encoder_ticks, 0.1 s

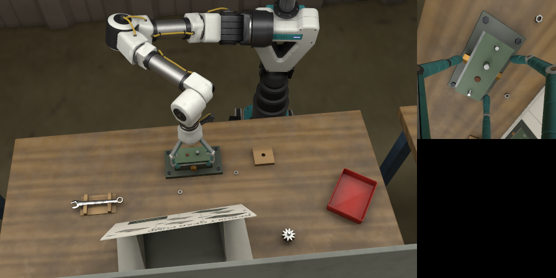R joints 142 67 -123 126 108 -87 47, 489 -317 63, 0 0 -100, 99 13 0, 105, tips 0 -59 199, 51 29 200, -51 29 200. Torso joints 246. Base. Camera 1268 -207 1423, -53 -4 -85, -4 100 -2
3662,2806,648,3485,3275,1055,2582,105,0,-59,199,51,29,200,-51,29,200,246,0,0,2048

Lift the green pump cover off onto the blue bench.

3662,2805,649,3485,3275,1055,2582,99,0,-54,199,47,26,200,-47,27,200,246,0,0,2048
